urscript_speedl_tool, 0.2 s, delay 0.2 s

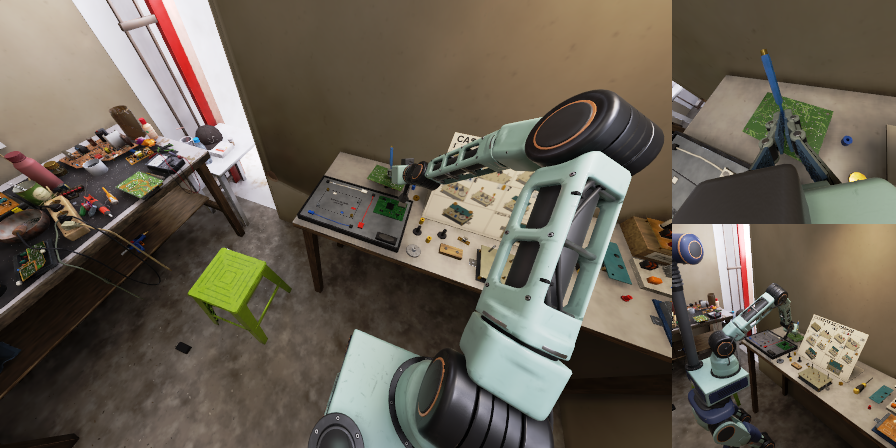R 225 595 700, -11 62 78, 99 1 13, 3. Base. Camera 1461, 0 80 60, 100 0 0

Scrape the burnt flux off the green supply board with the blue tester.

speedl(in_tool([0.046, -0.002, 0.107, 0.00, 0.00, 0.00]), a=5)
rq_move(255)
set_base([0.000, 0.000, 0.00])
